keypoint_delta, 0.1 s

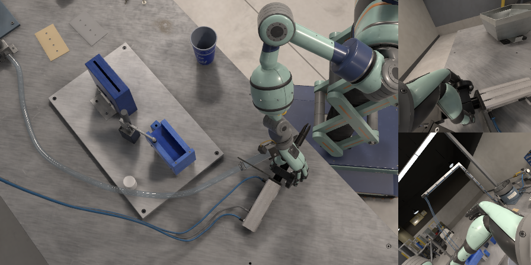R 74 1275 1022, -9 13 -99, -99 -9 8, 96, tips 15 -12 123, 21 106 124, 4 106 125, -13 107 122. L 186 1741 481, -25 95 -18, -86 -13 49, 72, tips 14 -9 125, 22 -97 127, 3 -95 126, -13 -95 122. Camera 1829, -5 94 34, 100 5 0

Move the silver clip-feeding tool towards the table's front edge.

R501500501501499500501499500t500500500 L504524506515503493489499508t504466493i498514502m501512499r500506500
